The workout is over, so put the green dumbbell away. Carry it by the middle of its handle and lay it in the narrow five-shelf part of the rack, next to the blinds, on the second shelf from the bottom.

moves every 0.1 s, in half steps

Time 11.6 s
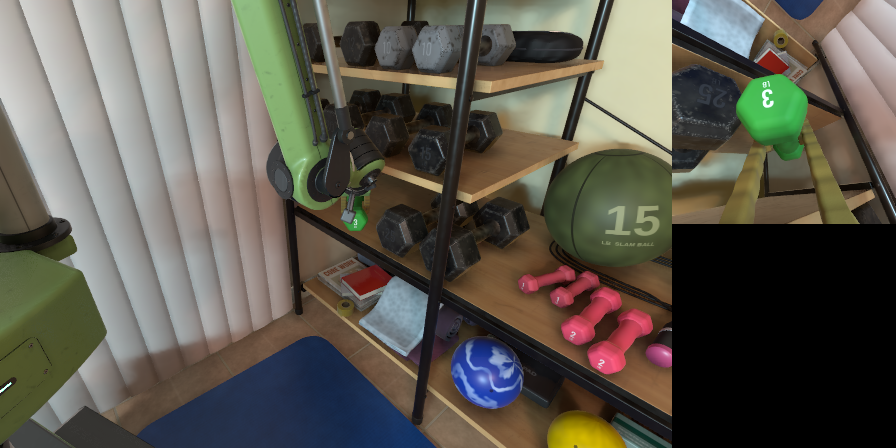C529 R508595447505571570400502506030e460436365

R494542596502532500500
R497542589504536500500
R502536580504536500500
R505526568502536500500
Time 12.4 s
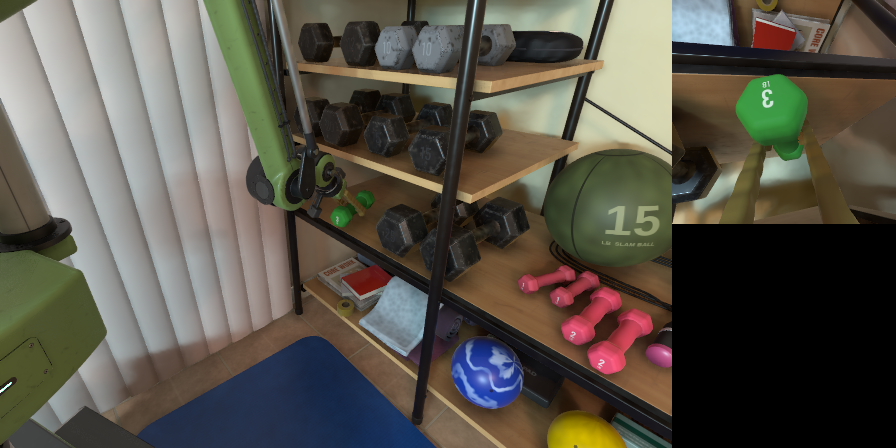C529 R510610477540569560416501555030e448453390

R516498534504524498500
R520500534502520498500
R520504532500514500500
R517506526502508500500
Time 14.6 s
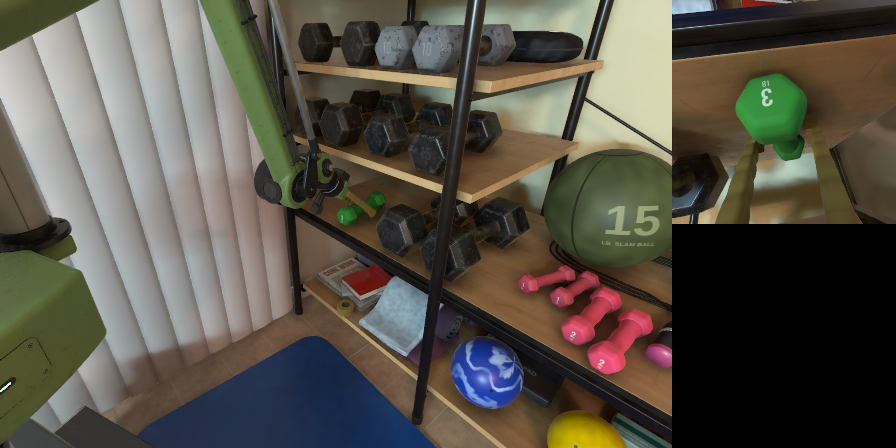C529 R517615487550568554427500568054e446462396

hold
R496498497
R488496487
R477486477
R465472464
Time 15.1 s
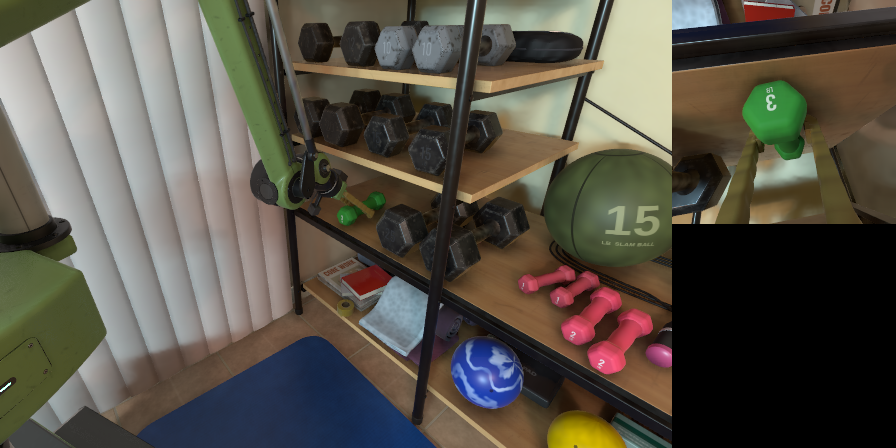C529 R515614484550568554427500568054e445460396

R454458451498500500500
R444446442495500505500
R440438437493500507500
R440432437493500507500
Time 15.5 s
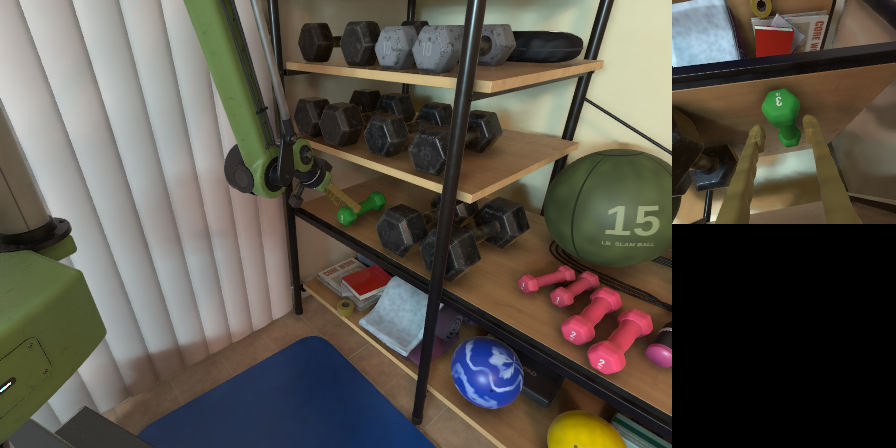C529 R504603472549570552427500568054e440445390

R444432442493500507500
R452438452493500505500
R461450463495500505500
R473466475496500502500
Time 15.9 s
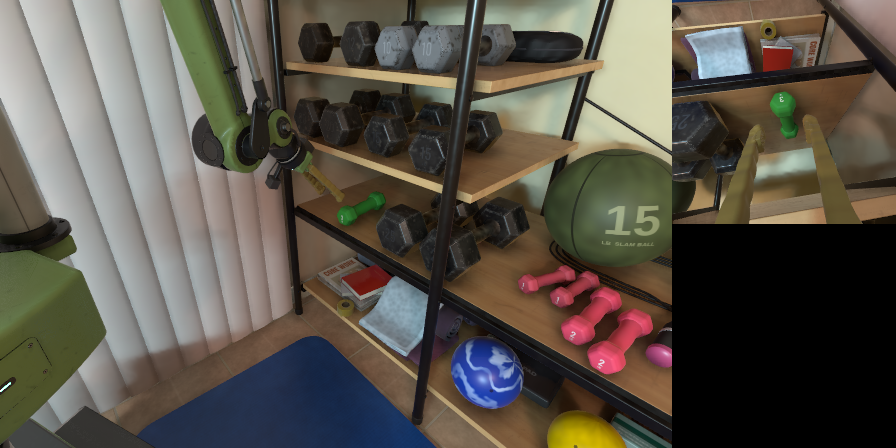C529 R493590461545575549427500568054e432429381

R486480486
R493492495
hold
hold
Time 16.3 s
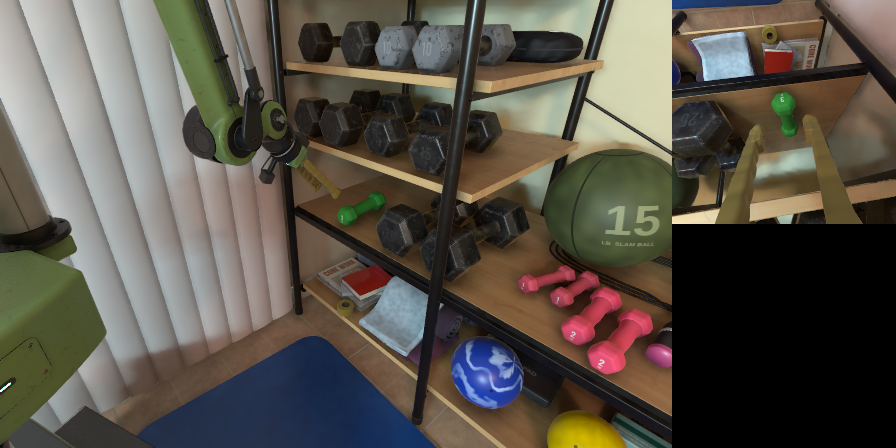C529 R491588459545575548427500568054e430426379

R498498500
hold
hold
hold
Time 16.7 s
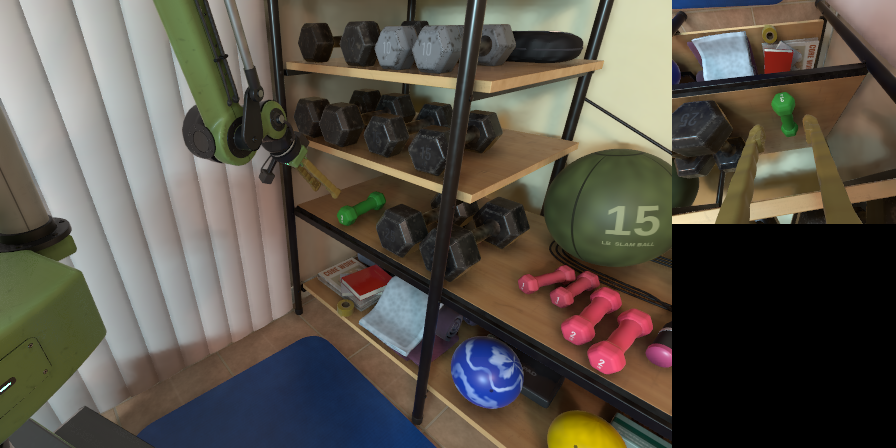C529 R491587459545575548427500568054e430426379

hold
hold
hold
hold
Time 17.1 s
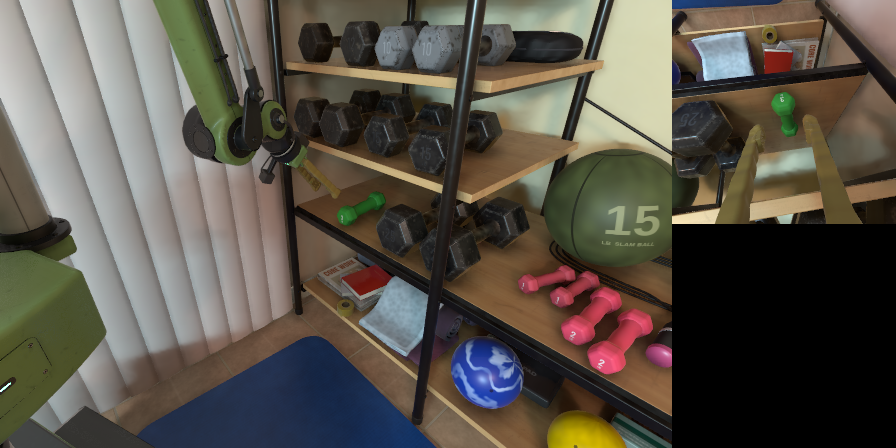C529 R491587459545575548427500568054e430426379

done
